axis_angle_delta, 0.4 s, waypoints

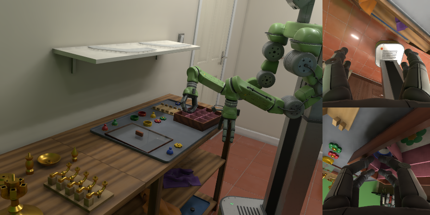R 533 -133 60, 6 51 -86, -95 -24 -21, 9, tips 18 -12 146, 18 13 146, -18 12 146, -18 -12 146. L 363 218 86, 0 0 -100, 0 -100 0, 126, tips 18 74 147, 18 -74 147, -18 -74 147, -18 74 147. Base. Camera 688 1586 657, 1 -95 -33, -99 -4 11

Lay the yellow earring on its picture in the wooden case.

right position: 1.0 0.1 3.6; rotation: -0.03 0.15 -0.99 5.3; gripper: 2.6; thumb: 0.0 -0.9 0.0; index: 0.0 0.8 0.0; middle: 0.0 0.8 0.0; ring: 0.0 -0.8 0.0
left position: 0.0 0.0 0.0
base: 0.0 0.0 0.0
